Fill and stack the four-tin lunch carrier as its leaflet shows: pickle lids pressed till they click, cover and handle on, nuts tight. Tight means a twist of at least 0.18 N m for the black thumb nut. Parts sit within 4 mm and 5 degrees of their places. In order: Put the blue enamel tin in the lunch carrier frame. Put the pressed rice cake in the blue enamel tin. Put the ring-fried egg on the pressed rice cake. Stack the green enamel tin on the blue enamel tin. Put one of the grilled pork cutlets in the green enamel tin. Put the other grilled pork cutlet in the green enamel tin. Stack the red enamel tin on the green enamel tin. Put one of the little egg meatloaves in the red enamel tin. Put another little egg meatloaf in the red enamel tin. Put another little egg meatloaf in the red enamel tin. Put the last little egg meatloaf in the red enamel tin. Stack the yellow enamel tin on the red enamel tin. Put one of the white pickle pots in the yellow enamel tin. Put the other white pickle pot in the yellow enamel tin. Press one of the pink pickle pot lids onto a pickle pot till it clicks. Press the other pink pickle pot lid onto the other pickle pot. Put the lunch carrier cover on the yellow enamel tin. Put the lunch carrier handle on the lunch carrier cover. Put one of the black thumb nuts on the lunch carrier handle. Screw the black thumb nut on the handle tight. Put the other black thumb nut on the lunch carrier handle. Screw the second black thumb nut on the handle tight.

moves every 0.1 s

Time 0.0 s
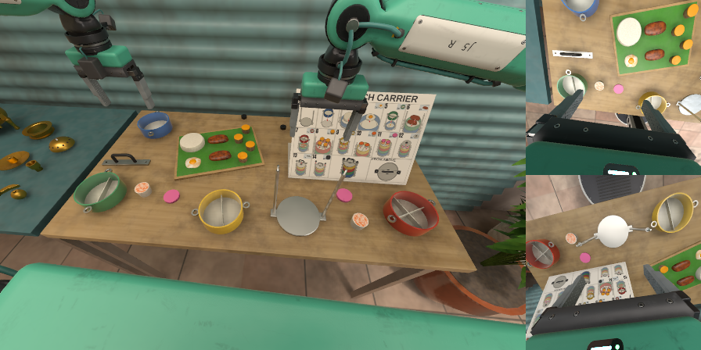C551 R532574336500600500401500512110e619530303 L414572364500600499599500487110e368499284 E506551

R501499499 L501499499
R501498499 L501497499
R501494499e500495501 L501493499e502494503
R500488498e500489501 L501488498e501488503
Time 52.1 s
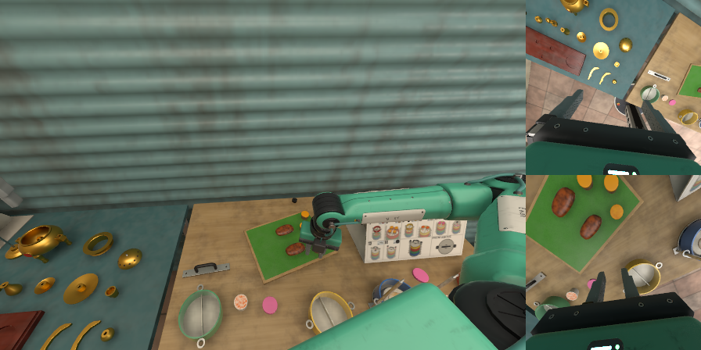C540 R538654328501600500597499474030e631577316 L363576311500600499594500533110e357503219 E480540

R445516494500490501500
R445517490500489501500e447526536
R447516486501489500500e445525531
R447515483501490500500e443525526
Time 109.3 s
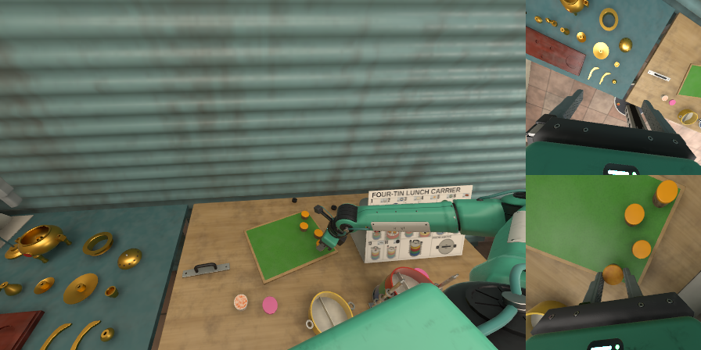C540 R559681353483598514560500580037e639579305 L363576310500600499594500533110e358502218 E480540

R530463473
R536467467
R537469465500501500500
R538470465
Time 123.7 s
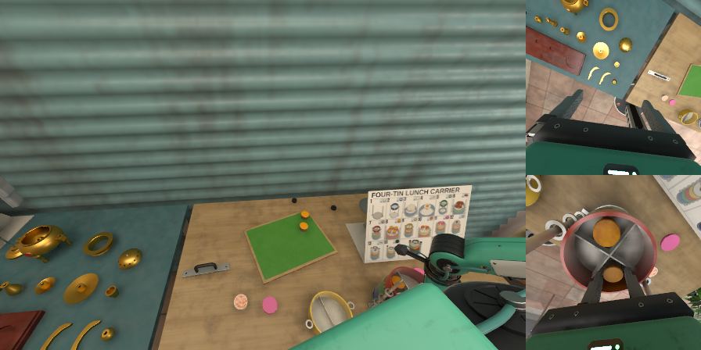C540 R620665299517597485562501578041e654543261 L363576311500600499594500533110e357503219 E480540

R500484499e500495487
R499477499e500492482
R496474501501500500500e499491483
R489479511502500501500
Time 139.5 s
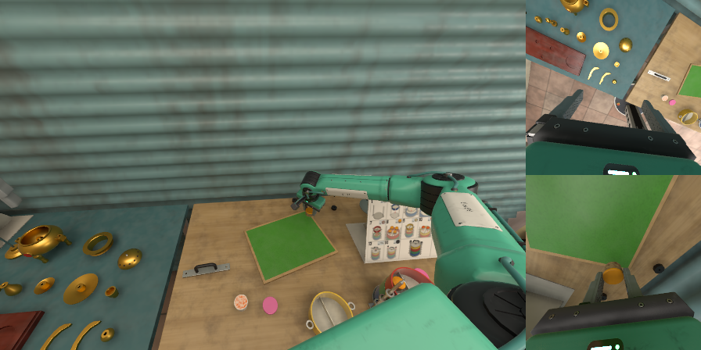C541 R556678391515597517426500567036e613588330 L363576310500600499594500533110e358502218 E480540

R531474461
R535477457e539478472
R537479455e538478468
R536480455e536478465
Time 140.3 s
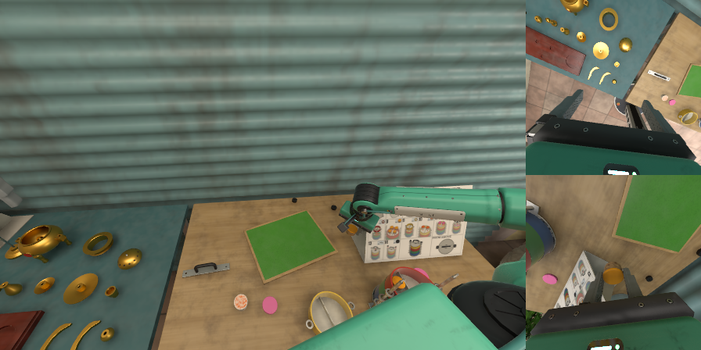C540 R586659354515597518426499567036e645568297 L363576311500600499594500533110e357502219 E480540

R535480456
R535480456499501500500
R535480456
R535479456e511470441
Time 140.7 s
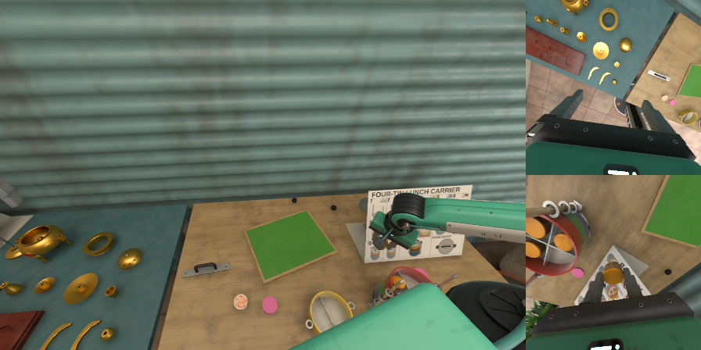C540 R601650335515597517427500568036e654554273 L363576311500600499594500533110e357502219 E480540

R535481455e506471438
R536484454
R532492459
R525504467500501500500
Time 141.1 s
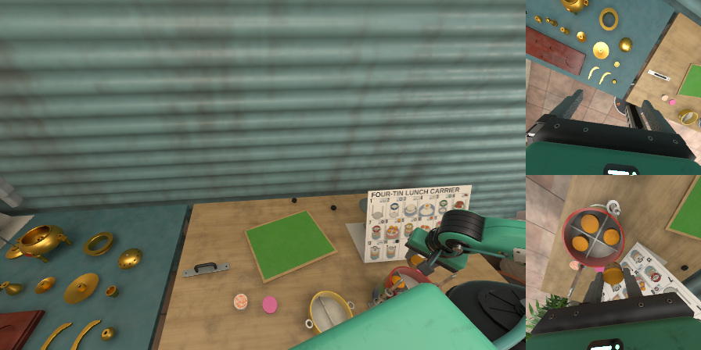C540 R616646317515597517427499568036e654541247 L363576311500600499594500533110e357503220 E480540

R518513478e497493484
R509515490
R503512497
hold
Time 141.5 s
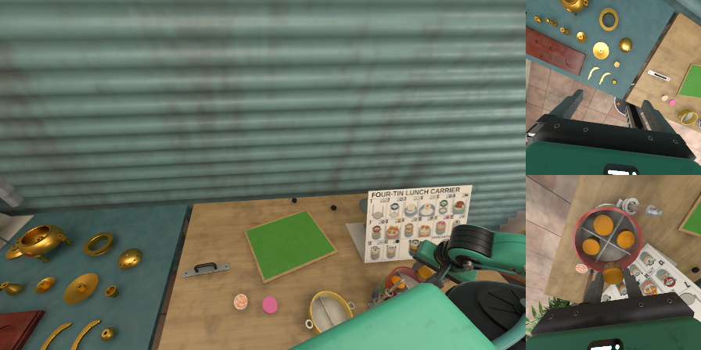C540 R620652312515597517427500569036e653539243 L363576311500600499594500533110e357503219 E480540

R500500498
hold
hold
hold
hold
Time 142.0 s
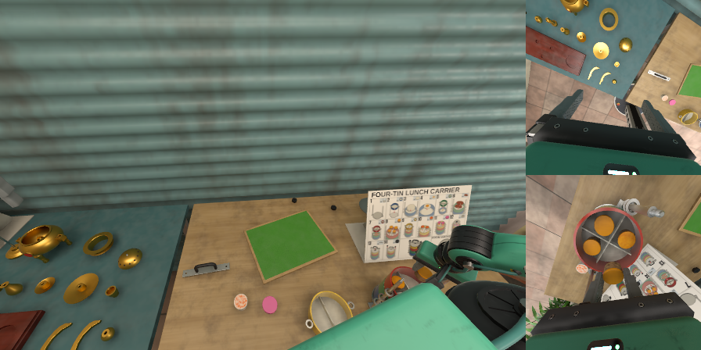C540 R620652312515597517427500569036e654539244 L363576311500600499594500533110e357503220 E480540

hold
hold
hold
R499504499
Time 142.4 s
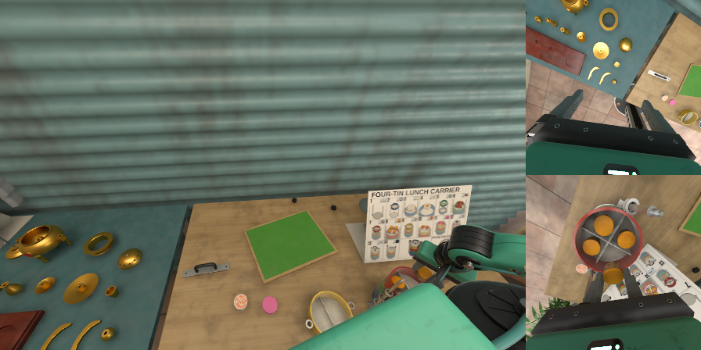C540 R620652312515597517427500569036e654539244 L363576311500600499594500533110e357503220 E480540

R499511499499500500500
R500517500
R500520500
R500520499
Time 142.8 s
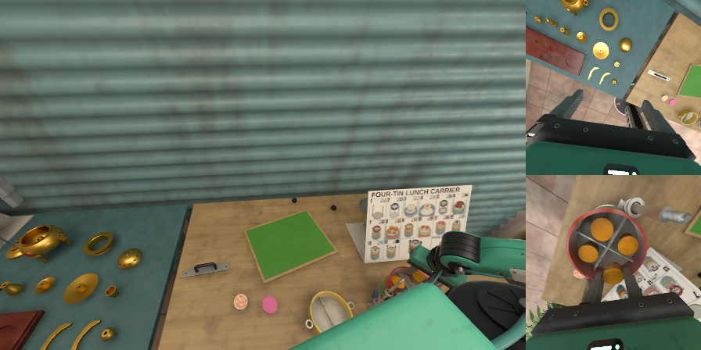C540 R619660312515598516427500569036e654542249 L363576311500600499594500533110e357503219 E480540

R500518498
R500513498
R500508498
R500504499
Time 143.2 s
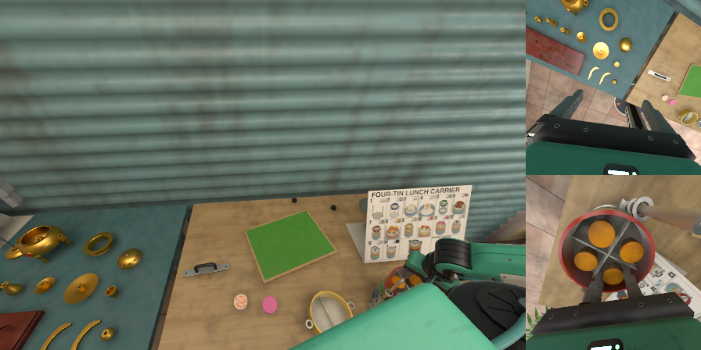C540 R619665312515598516427500569036e655545254 L363576311500600499594500533110e357503219 E480540

R500501499500500500510
R500499499500500500504
hold
hold
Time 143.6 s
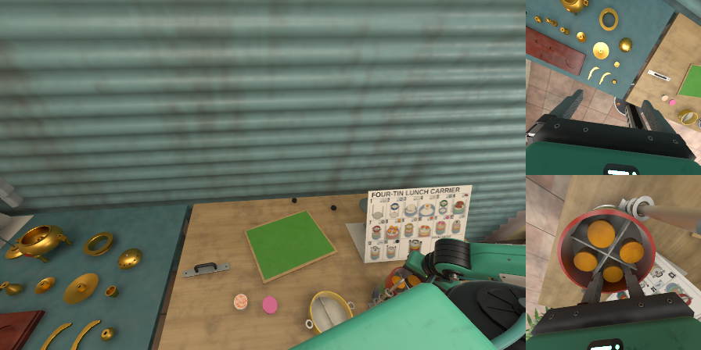C540 R619666312515598516427500569040e655545255 L363576311500600499594500533110e357503219 E480540

hold
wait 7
R500492499e500500493
R500484499
R499476499
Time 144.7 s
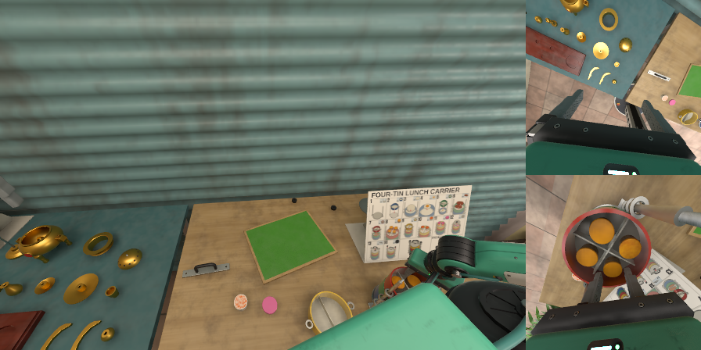C540 R619661312515598516427500569040e655545251 L363576311500600499594500533110e357503219 E480540

R497473500500502500500
R491477505501509502500
R483487511502517504500
R475498519503525505500e504523521
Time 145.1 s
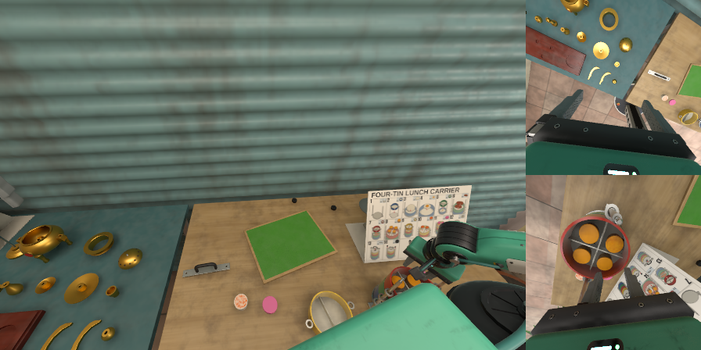C540 R614653316514598515442496581040e655543249 L363576311500600499594500533110e357503220 E480540

R468506524503532506489e504530535
R465510526503536507500
R463511525503538507500
R463510522503538507500
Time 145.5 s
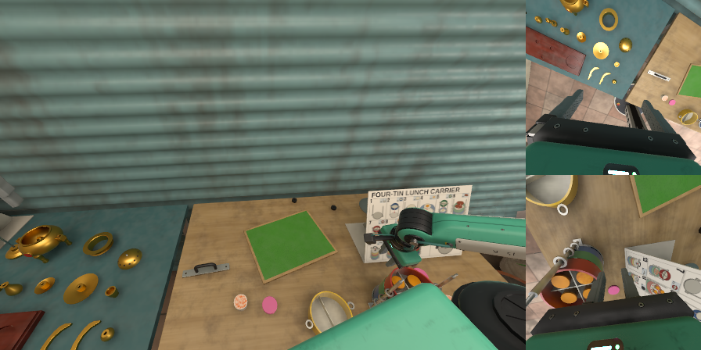C540 R598658327512599512494489599029e655556267 L363576311500600499594500533110e357503219 E480540

R463510519503537506500
R464510514502537506500
R464511509502538506500
R465511504502538506500
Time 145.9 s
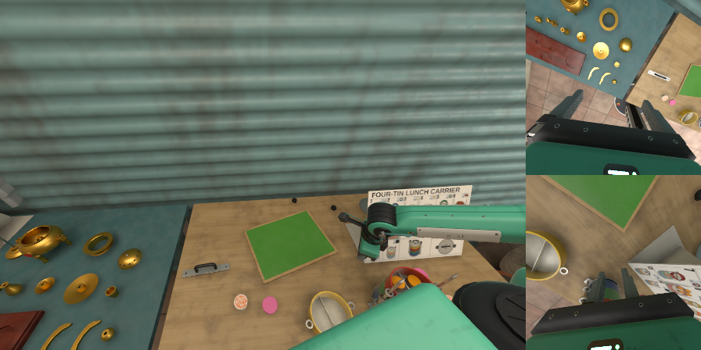C540 R582663334509599509550488586029e650563287 L363576311500600499594500533110e357503219 E480540

R465511499502538506500
R466511493501538505500
R466511487501539505500
R467510481501538504500e483513527
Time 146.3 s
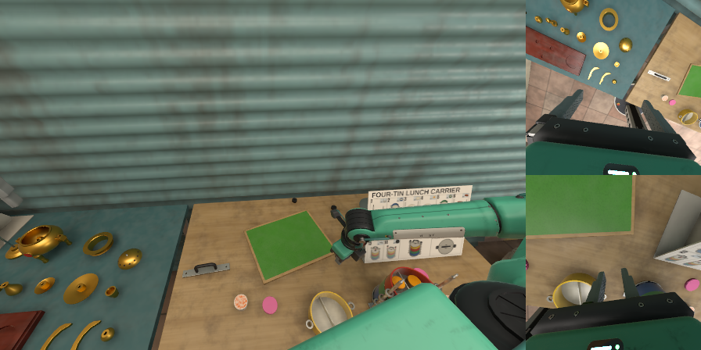C540 R567668330506600506590492543029e644569300 L363576311500600499594500533110e357503219 E480540

R467510476500538504500e482514526
R468511471500539504500e482517523
R468512466499539504500
R469511465499538503500
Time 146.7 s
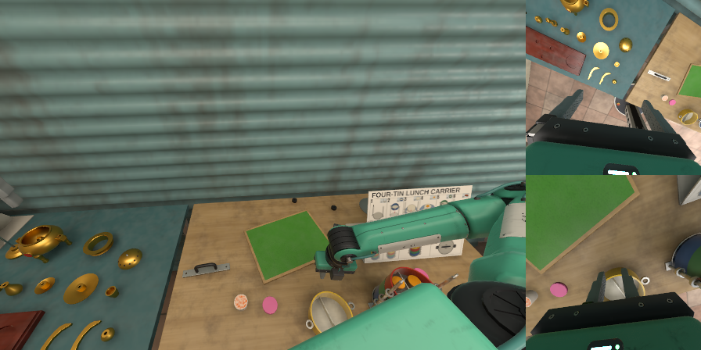C540 R552674317503600503599498485029e636577310 L363576311500600499594500533110e358503219 E480540

R470511467499537503500
R474512471499532503500
R479514476499526502500e481524512
R487514485499517501500
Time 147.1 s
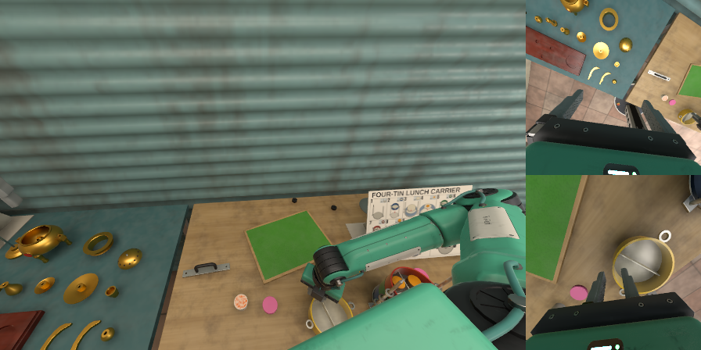C540 R542679306500600501583500444029e628588317 L363576311500600499594500533110e358502219 E480540

R494512493500508500500
R498507497500503500500
hold
hold
hold
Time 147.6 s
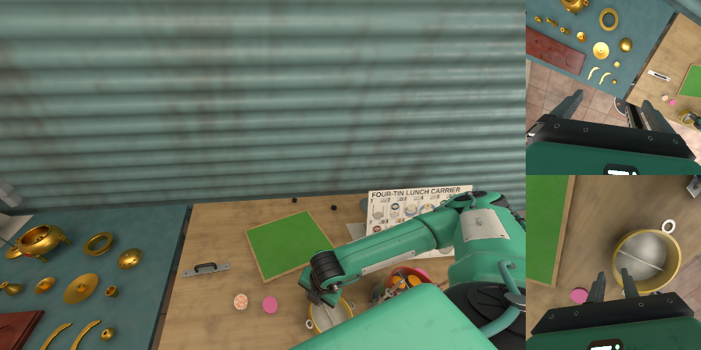C540 R541682305501600500580500440029e626592318 L363576311500600499594500533110e358502219 E480540

hold
R501501499
R501503499500500501500
R501504499500499501500
R501505499
